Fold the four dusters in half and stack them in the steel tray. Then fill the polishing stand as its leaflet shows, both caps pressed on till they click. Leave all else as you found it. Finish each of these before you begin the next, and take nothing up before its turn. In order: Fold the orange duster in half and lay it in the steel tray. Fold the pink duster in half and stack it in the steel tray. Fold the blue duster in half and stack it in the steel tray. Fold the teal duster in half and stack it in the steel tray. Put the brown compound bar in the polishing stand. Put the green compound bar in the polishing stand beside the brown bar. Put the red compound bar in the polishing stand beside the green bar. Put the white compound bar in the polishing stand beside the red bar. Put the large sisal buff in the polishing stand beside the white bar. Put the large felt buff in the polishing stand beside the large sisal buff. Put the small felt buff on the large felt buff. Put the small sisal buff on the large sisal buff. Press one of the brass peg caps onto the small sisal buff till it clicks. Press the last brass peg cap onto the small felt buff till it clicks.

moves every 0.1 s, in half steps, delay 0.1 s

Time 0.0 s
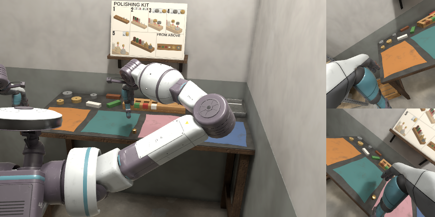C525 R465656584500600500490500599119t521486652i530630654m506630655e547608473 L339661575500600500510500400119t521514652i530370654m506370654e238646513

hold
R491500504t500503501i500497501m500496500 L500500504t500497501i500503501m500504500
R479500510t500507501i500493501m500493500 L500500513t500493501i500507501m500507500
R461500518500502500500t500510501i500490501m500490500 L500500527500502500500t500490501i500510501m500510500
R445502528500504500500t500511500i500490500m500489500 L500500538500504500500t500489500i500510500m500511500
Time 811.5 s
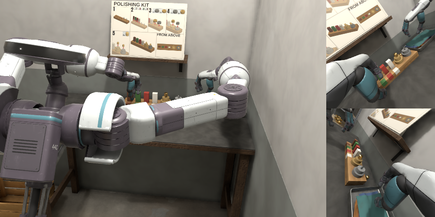C525 R564664665494597525432478569037t521529653i530587655m505587654e572616526 L467660637508598520464521409037t522471653i529413655m505413654e338595601

R485504517498484495500
R484506514497484496500
R484506514496486495500
R484506514496486494500
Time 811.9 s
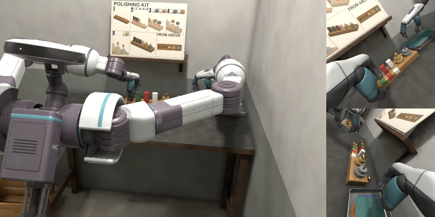C525 R561666669495597522423482561037t521529653i530587655m505587654e568616534 L467660637508598520464521409037t522471653i529413655m505413654e338595601

R484506514498484495500
R484506514497484496500
R482508513496484495500
R480508512496486495500
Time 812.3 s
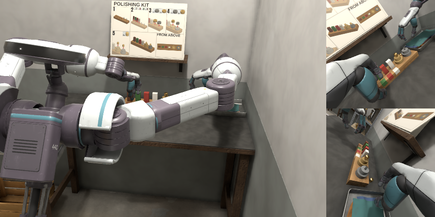C525 R557667672496598520416486552037t521529653i530587655m505587654e563616542 L467660637508598520464521409037t522471653i529413655m505413654e338595601

R479508514497486496500
R482508513498486495500
R480510512496486494500
R478510511497488496500
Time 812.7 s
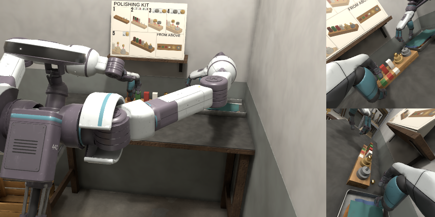C525 R553669674497598517410490543037t521529653i530587655m505587654e557617549 L467660637508598520464521409037t522471653i529413655m505413654e338595601

R478512511497490496500
R477512513498490495500
R476514512498492495500
R474516511498492495500
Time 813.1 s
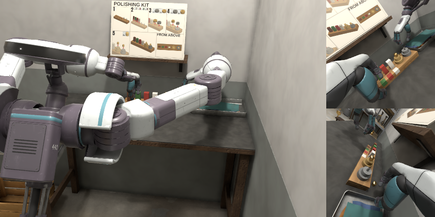C525 R549671677499599515407493535037t521529653i530587655m505587654e552617556 L467660637508598520464521409037t522471653i529413655m505413654e338595601

R475516510500492496500
R472516510499492497500
R473518509497490496500
R474518507497492496500
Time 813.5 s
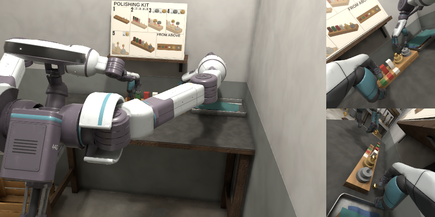C525 R543675679501599515405496530037t521529653i530587655m505587654e548618559 L467660637508598520464521409037t522471653i529413655m505413654e338595601

R472516506499494497500
R475514505499494497500
R474514502
R476512503
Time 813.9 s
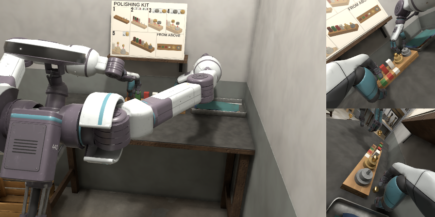C525 R537678681503599513403499524037t521529653i530587655m505587654e545619562 L467660637508598520464521409037t522471653i529413655m505413654e338595601

R479510502
R483506502501498498500
R488504501
R495502502
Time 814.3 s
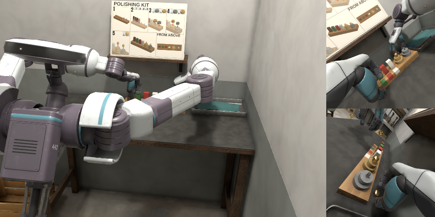C525 R533681681503599513403500523037t521529653i530587655m505587654e545619563 L467660637508598520464521409037t522471653i529413655m505413654e338595601

hold
R500500500
hold
hold
R499502502
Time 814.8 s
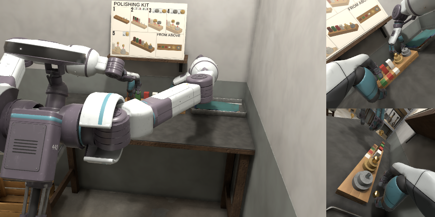C525 R532681681503599514403500523037t521529653i530587655m505587654e545619563 L467660637508598520464521409037t522471653i529413655m505413654e338595601

R499504502
R497508501
R497510501
R499510502499502502500
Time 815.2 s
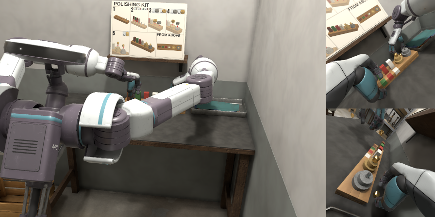C525 R532682682503599514403500523037t521529653i530587655m505587654e545620563 L467660637508598520464521409037t522471653i529413655m505413654e338595601

R498510504
R497512501
R498512499
R500512500
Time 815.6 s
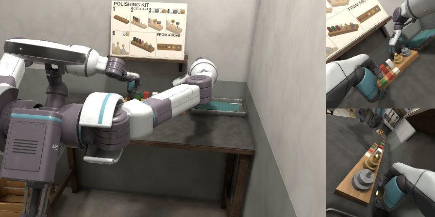C525 R531684682503599513403500524037t521529653i530587655m505587654e544621564 L467660637508598520464521409037t522471653i529413655m505413654e338595601

R500512500
R500512500
R502510501
R500510500
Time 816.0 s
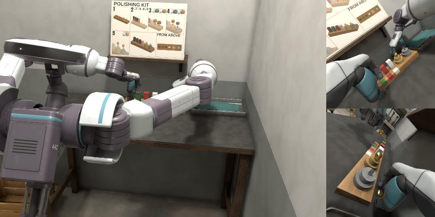C525 R532687682503599513403500524037t521529653i530587655m505587654e544622563 L467660637508598520464521409037t522471653i529413655m505413654e338595601

R500508500
R500506500
hold
hold
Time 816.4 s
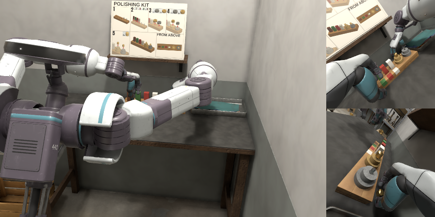C525 R531688682503599513403500524037t521529653i530587655m505587654e544623564 L467660637508598520464521409037t522471653i529413655m505413654e338595601

hold
hold
hold
R503500499
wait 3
R499502502t500504500i500496500m500497500
Rt500506500i500494500m500496500
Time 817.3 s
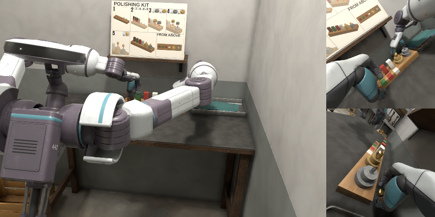C525 R532688682503599513403500524037t521529653i530587655m505587654e544623564 L467660637508598520464521409037t522471653i529413655m505413654e338595601

Rm500496500
R500500500t500504500i500494500m500495500
Rt500504500i500494500m500496500
Ri500494500m500495500
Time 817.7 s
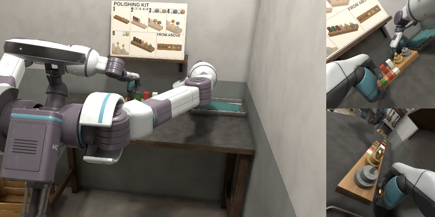C525 R532689682503599513403500524026t521535653i530580655m505583654e544623564 L467660637508598520464521409037t522471653i529413655m505413654e338595601

Rt500504500i500494500m500495500
Rt500504500i500494500m500495500
Rt500504500i500494499m500495500
Rt500499500i500499499m500495500
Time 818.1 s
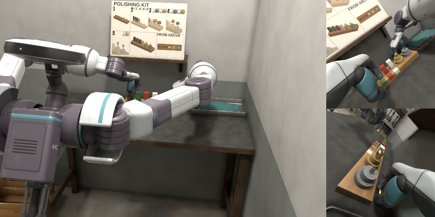C525 R532689682503599513403500524015t521539653i530574655m505576654e544623564 L467660637508598520464521409037t522471653i529413655m505413654e338595601

Rt500505499i500495499m500499500
Rt502517495i500489496m501497498
Rt502523493i499485495m501495497
Ri499487495
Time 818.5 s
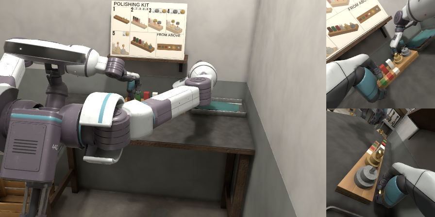C525 R532689682503599513403500524012t521540653i530571655m505575655e544623564 L467660637508598520464521409037t522471653i529413655m505413654e338595601

Rt502521493i499486495m500492497
hold
Rt503522493
R500496500t503522492
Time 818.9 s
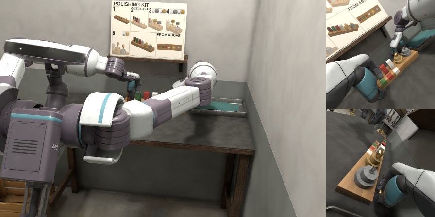C525 R532689682503599513403500524010t521542653i530569654m505575654e544623564 L467660637508598520464521409037t522471653i529413655m505413654e338595601

R500492500t503523492i499486495
R503486499i499485494m501491496
R503480499t503523492
R504476500
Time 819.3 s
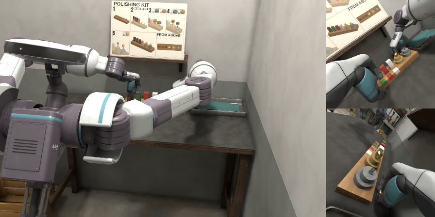C525 R532687682503599513403500524009t521542653i530569655m505575654e544623564 L467660637508598520464521409037t522471653i529413655m505413654e338595601

R507476499t503524491i499484493
R510478498500502500500t503525491m501490496
R513482496502504501500
R519484494502506501500t503526490i500483493
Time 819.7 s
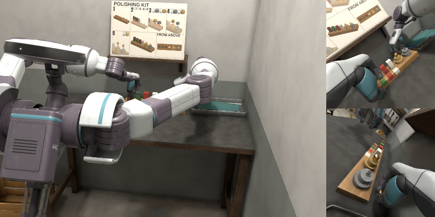C525 R533682682503599513403500524009t521542653i529569654m505575654e544620563 L467660637508598520464521409037t522471653i529413655m505413654e338595601

R522484491500506500500t504527490
R522484491500506500500m501490495
R522484491501504503500i499483493m501489495
R521486490501504503500
